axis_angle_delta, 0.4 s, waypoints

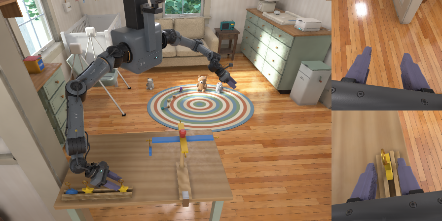R 480 -652 79, 52 48 -71, 67 -74 0, 38. L 529 425 157, 71 32 -63, 41 -91 0, 52. Base. Camera 1071 -949 937, -54 60 -58, 76 65 -3

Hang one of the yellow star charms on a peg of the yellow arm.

right position: 1.5 1.3 -3.8; rotation: -0.32 -0.60 -0.73 0.3
left position: 0.0 0.0 0.0
base: 0.0 0.0 0.0
